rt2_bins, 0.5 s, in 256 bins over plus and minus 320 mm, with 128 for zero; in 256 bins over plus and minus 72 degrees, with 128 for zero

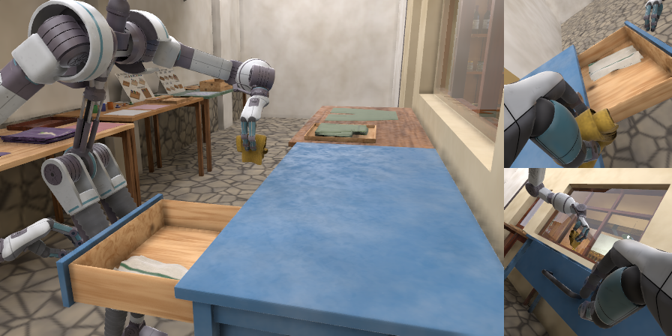R 152 -412 744, 54 54 -65, 46 46 76, 6, tips 21 45 153, 30 71 155, 6 72 154. L 528 79 954, 0 0 -100, -10 100 0, 23, tips 22 -34 153, 30 -77 154, 6 -77 154. Base. Camera 929 -1255 1272, -27 92 -28, 96 28 -2

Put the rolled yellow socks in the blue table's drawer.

0 128 128 128 128 128 128 241 128 128 128 128 128 128 128 128 128 103 69 109 128 128 127 210 128 128 128 128 128 128 128 128 128 128 128 128
